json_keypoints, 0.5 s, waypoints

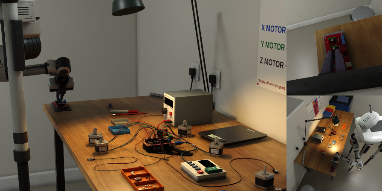R 577 274 57, 28 58 -76, 91 -42 1, 8. Base. Camera -682 -1603 548, 68 70 -21, 72 -70 0
{"arm": {"points": [544.0, 204.0, 148.7, 564.7, 279.8, 56.9, 590.0, 268.0, 57.1]}, "base": [0.0, 0.0, 0.000]}

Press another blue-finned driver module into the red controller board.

{"arm": {"points": [544.0, 204.3, 142.7, 568.3, 278.4, 50.9, 586.4, 270.0, 51.1]}}
